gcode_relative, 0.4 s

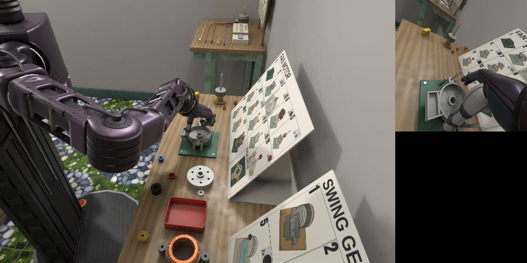R 500 -96 68, 0 1 -100, 88 47 1, 81, tips 13 -10 103, 20 90 104, 5 89 105, -8 34 56, -18 32 49. Base. Camera 364 -726 578, 16 76 -63, 98 -20 0

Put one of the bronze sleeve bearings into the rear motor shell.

G91 G1 X-0.5 Y0.1 Z0.8
